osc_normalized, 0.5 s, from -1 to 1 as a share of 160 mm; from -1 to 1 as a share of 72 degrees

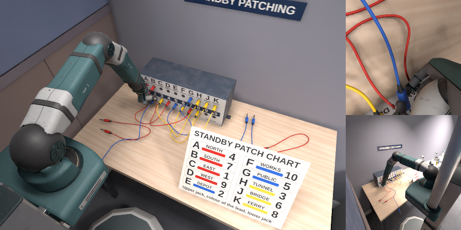R 676 68 51, 55 -50 -67, -3 79 -62, 2, tips 18 34 106, 18 57 108, 6 45 62. Base. Camera -69 -433 963, 58 30 -76, 42 -91 -5

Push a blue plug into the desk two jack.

[0.040, 0.002, 0.007, -0.008, -0.045, 0.022, 1.00, 0.000, 0.000, 0.000, 0.000, 0.000, 0.000, 0.000, 0.000, 0.000, 0.000, 0.000, 0.000]
